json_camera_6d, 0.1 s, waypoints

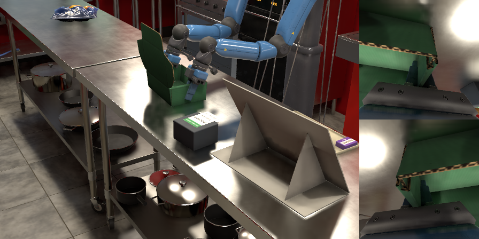R -77 -185 2185, -36 90 25, 44 40 -80, 13. L 32 -96 1990, -37 90 24, 44 40 -80, 12. Base. Camera 1801, 0 -90 -44
{"right": {"position": [-0.077, -0.185, 2.185], "rotation": [0.820, 0.183, 0.541, 0.440, 0.401, -0.803], "gripper": 0.013}, "left": {"position": [0.032, -0.096, 1.990], "rotation": [0.816, 0.196, 0.544, 0.441, 0.397, -0.805], "gripper": 0.012}, "base": [0.000, 0.000, 0.000]}

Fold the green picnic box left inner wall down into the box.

{"right": {"position": [-0.078, -0.179, 2.186], "rotation": [0.817, 0.197, 0.542, 0.437, 0.402, -0.804], "gripper": 0.007}, "left": {"position": [0.031, -0.090, 1.993], "rotation": [0.815, 0.196, 0.545, 0.437, 0.410, -0.801], "gripper": 0.010}, "base": [0.000, 0.000, 0.000]}
